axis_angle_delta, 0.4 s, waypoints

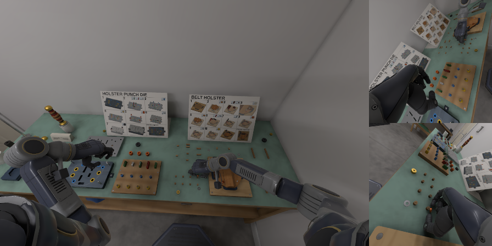R 409 -56 -2, 0 0 -100, 18 98 0, 12, tips 17 28 107, 18 66 108, 6 44 74, -10 40 66, -21 39 59. L 359 356 233, 0 0 -100, -78 63 0, 10, tips 17 -29 107, 18 -65 108, 6 -44 74, -10 -40 66, -22 -39 59. Base. Head 3 48. Camera 112 5 768, 67 3 -74, 5 -100 0

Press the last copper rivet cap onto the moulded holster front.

right position: 0.0 0.0 -0.2; rotation: 0.18 -0.14 -0.97 0.1; gripper: 0.5; thumb: 0.1 0.5 -0.1; index: 0.0 -0.5 -0.1; middle: 0.0 0.0 0.0; ring: 0.0 0.0 -0.1; little: 0.1 0.0 0.0
left position: 0.0 0.0 0.0; rotation: -1.00 0.04 0.02 0.1; gripper: 1.1; thumb: 0.0 0.0 0.0; index: 0.0 0.0 0.0; middle: 0.0 0.0 -0.1; ring: 0.0 0.0 -0.1; little: 0.0 0.0 0.0
head: 0.1 0.0
